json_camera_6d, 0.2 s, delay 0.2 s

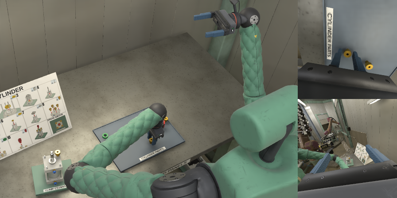R 213 -292 1646, -95 20 -24, -31 -68 66, 110. L 14 202 2045, -12 68 73, -49 -68 55, 33. Base. Camera 1656, 12 -68 -73
{"right": {"position": [0.213, -0.292, 1.646], "rotation": [0.032, -0.703, -0.710, -0.307, -0.683, 0.663], "gripper": 0.110}, "left": {"position": [0.014, 0.202, 2.045], "rotation": [-0.864, 0.292, -0.411, -0.491, -0.675, 0.551], "gripper": 0.033}, "base": [0.000, 0.000, 0.000]}

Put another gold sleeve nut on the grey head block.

{"right": {"position": [0.213, -0.292, 1.646], "rotation": [0.032, -0.703, -0.711, -0.307, -0.684, 0.662], "gripper": 0.110}, "left": {"position": [0.015, 0.198, 2.041], "rotation": [-0.864, 0.292, -0.411, -0.490, -0.676, 0.550], "gripper": 0.000}, "base": [0.000, 0.000, 0.000]}
